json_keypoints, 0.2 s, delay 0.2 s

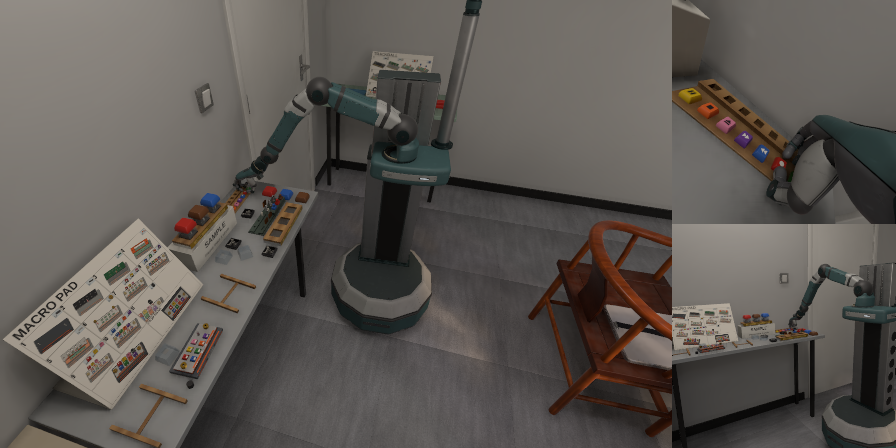R 115 -669 756, 8 -9 -99, -5 -100 8, 7, tips 18 31 106, 18 63 107, 6 43 74. Base. Camera 1316 -32 1691, -74 -13 -65, -18 98 1
{"arm": {"points": [104.5, -658.0, 874.9, 115.3, -655.2, 754.7, 113.9, -682.0, 757.0], "thumb": [17.8, 31.0, 106.3], "index": [17.8, 62.8, 107.5], "middle": [5.8, 43.0, 73.7]}, "base": [0.0, 0.0, 0.000]}

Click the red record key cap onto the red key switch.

{"arm": {"points": [105.1, -657.9, 873.1, 115.9, -657.0, 753.0, 114.7, -680.0, 755.0], "thumb": [17.8, 36.0, 106.3], "index": [18.1, 58.6, 108.2], "middle": [5.7, 43.1, 73.8]}, "base": [-0.1, 0.0, 0.000]}
